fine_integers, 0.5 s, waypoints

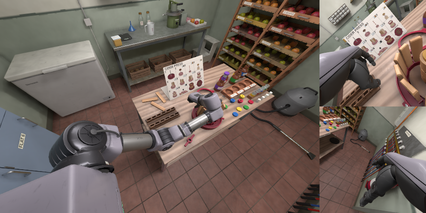R 423 -451 501, 0 0 -100, 100 0 0, 96, tips 15 -12 123, 26 105 124, 5 106 125, -16 106 122, -40 102 103. L 608 390 180, 3 11 -99, -14 -98 -11, 27, tips 15 -18 125, 23 -75 126, 5 -44 74, -11 -40 66, -27 -38 59. Base. Head 65 54. Camera 190 66 789, 24 53 -81, 91 -42 0
42328,-45106,50137,-22208,-22213,-10,9600,1500,-1206,12306,2592,10543,12444,500,10633,12532,-1610,10618,12174,-3972,10202,10319,60816,38967,18024,-30219,2217,-363,2655,1464,-1766,12451,2298,-7476,12562,500,-4366,7392,-1130,-3997,6570,-2706,-3770,5931,0,0,0,11425,9457

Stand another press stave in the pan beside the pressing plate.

42329,-45109,50133,-22213,-22215,1,9600,1499,-1201,12307,2592,10539,12445,500,10631,12533,-1610,10615,12175,-3972,10200,10320,53954,51792,11740,-27253,9820,2311,2646,1474,-1743,12454,2329,-7548,12561,500,-4373,7373,-1134,-3996,6581,-2709,-3771,5954,2,0,0,11421,9457
